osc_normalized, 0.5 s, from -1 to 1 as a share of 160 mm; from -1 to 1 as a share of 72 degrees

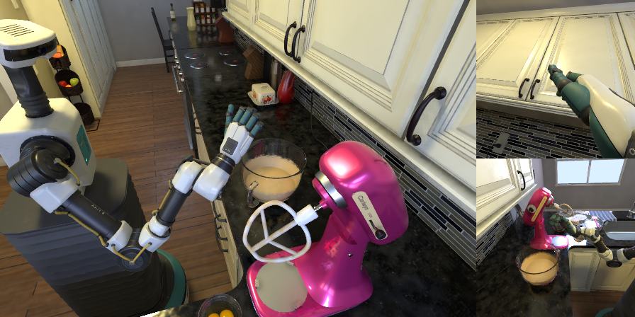R 592 -151 332, 74 67 -7, 16 -7 99, 0, tips 65 96 80, 23 80 105, 5 84 111, -13 78 106, -31 68 91. Camera 381 -794 730, 21 76 -62, 96 -27 0

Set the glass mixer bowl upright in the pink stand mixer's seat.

[-0.163, -0.394, -0.313, 0.316, -0.015, -0.142, 1.00, 0.000, 0.000, 0.000, 0.000, 0.000, 0.000, 0.000, 0.000, 0.000, 0.000, 0.000, 0.000, 0.000, 0.000, 0.000]
